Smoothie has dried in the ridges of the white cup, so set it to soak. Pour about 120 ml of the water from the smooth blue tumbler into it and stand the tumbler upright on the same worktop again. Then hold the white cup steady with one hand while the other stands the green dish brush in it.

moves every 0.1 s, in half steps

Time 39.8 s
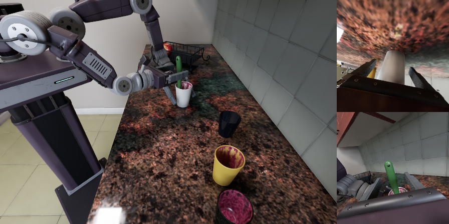C538 R512571412578507563563500422077e414522358 L521611413546557432583500556109e469512446

R456474466
R446468458
R444468457 L495496502
R449470461501498498500 L490490509
R458476470 L485480520
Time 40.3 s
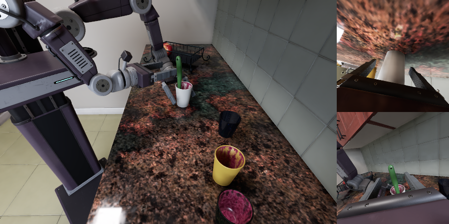C538 R499564401578507562563500422077e412506353 L520610414546557432583500556110e468512447

R472482480 L477470534
R483488489 L469460543
L463454552
L461454553
L465458548
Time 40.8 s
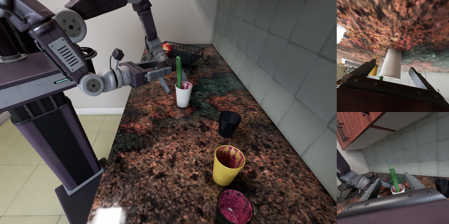C538 R495562398577507563563500422077e411502351 L512600426547557433582500557110e460503454

L472466536
L482476523
L491486511
L496494505
L498498499
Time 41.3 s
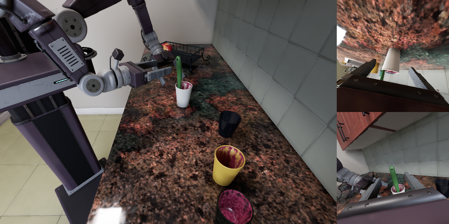C538 R495562398577507563563500422077e411502351 L508595432546557433582500557110e455499456

hold
hold
hold
hold
R499500497
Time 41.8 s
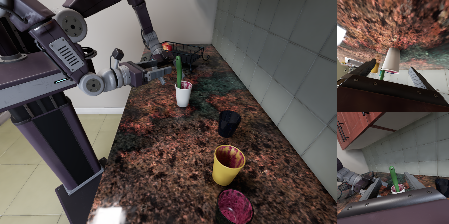C538 R495562399577507563563500422077e411502351 L508595432546557432583500556110e455499456

hold
R499498497 L499498497
hold
hold
hold
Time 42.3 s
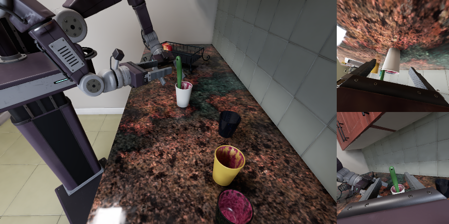C538 R496562398577507563563500422077e411502351 L508595432546557432583500556110e455499456

hold
hold
hold
hold
hold
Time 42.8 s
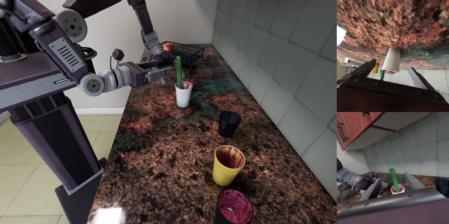C538 R496562398577507563563500422077e411502351 L508595432546557432583500556110e455499456

hold
hold
hold
hold
hold
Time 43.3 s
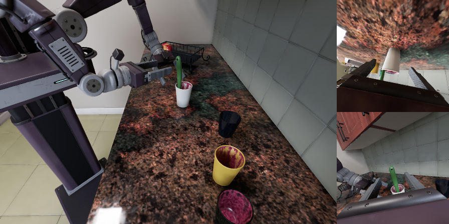C538 R496562398577507563563500422077e411502351 L508595432546557432583500556110e455499456

hold
hold
hold
hold
hold
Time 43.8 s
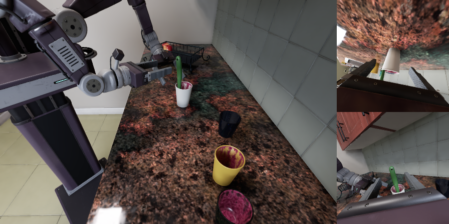C538 R496562398577507563563500422077e411502351 L508595432546557432583500556110e455499456

done
